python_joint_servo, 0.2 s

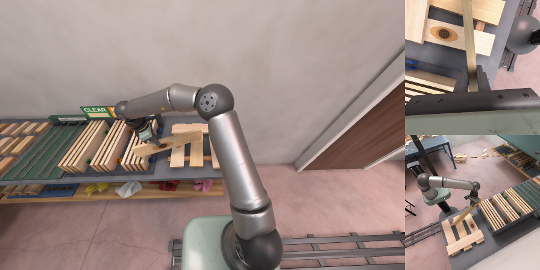R joints -16 46 50 85 133 -81 -35, 459 363 198, 10 -28 -96, -94 -34 0, 15. Torso joints 579. Base. Camera 10 146 738, 67 -2 -74, -3 -100 0
arm.servo_j([-0.273, 0.803, 0.879, 1.481, 2.316, -1.408, -0.603])
arm.gripper.move(0.015)
torso.move(0.579)
base.move(0.000, 0.000, 0.000)

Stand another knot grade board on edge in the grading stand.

arm.servo_j([-0.274, 0.799, 0.879, 1.483, 2.315, -1.411, -0.601])
arm.gripper.move(0.000)
base.move(0.001, 0.055, 0.000)
